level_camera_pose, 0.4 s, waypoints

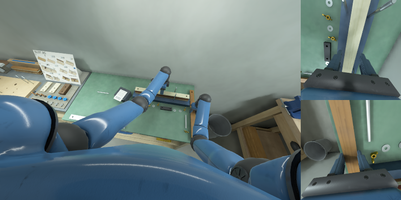R 383 828 363, 0 100 0, -99 0 17, 39. L 105 727 527, 0 100 0, 18 0 98, 54. Base. Camera 854, 0 86 51, 100 0 0
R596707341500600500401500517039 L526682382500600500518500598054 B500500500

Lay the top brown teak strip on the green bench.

R596710341500600500401500517029 L527688382501600500519500598054
